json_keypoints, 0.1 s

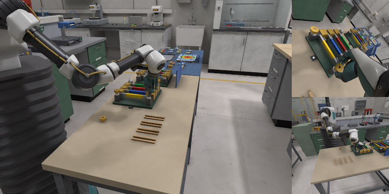R 516 -355 938, 0 0 -100, 54 84 0, 25, tips 14 24 124, 21 65 126, 4 64 126, -12 58 122, -28 60 109. Base. Camera -176 -1062 1381, 62 66 -43, 72 -69 -1
{"arm": {"points": [515.6, -354.4, 1058.1, 503.6, -373.9, 938.1, 528.1, -336.0, 938.0], "thumb": [14.1, 24.3, 124.4], "index": [21.4, 65.0, 125.5], "middle": [4.2, 64.0, 125.7], "ring": [-12.3, 57.5, 121.7], "little": [-28.0, 59.7, 109.5]}, "base": [0.0, 0.0, 0.000]}

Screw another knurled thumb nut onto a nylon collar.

{"arm": {"points": [516.1, -354.4, 1057.2, 503.7, -362.8, 937.2, 528.2, -346.4, 937.1], "thumb": [16.1, 33.3, 123.4], "index": [20.3, 60.4, 124.5], "middle": [4.2, 62.7, 125.0], "ring": [-12.3, 57.4, 121.7], "little": [-28.0, 59.6, 109.5]}, "base": [0.1, 0.1, 0.000]}
